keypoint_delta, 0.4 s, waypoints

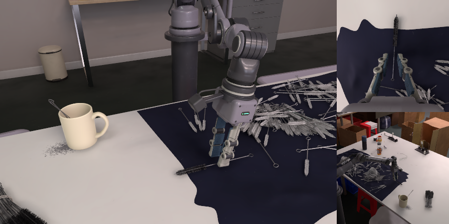R 103 364 448, -16 99 -6, -36 -1 93, 24. Camera 1150, -1 50 87, 100 3 0

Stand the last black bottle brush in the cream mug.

R499505502496500507503500492
